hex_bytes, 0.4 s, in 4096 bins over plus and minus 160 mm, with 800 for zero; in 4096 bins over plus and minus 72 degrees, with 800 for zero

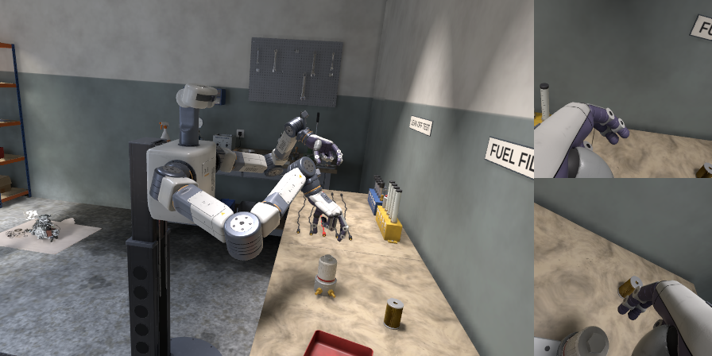R 227 444 1030, 0 100 0, 88 0 -47, 69, tips 15 7 125, 23 89 126, 6 91 125, -10 40 65, -21 39 59. L 261 264 1314, 14 64 -76, -99 5 -14, 65, tips 15 -7 124, 24 -86 126, 6 -88 125, -10 -40 66, -21 -39 60. Base. Camera 1531, 2 26 97, 100 -7 0

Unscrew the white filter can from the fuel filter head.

7FC8008418008008003557FF7CB8037FA80F8028008148008008008008008008006428B4C4F79680183A5A87FF80E8017FD8077FF7FF80F8008067FB7FE7FC7F07FA800800800
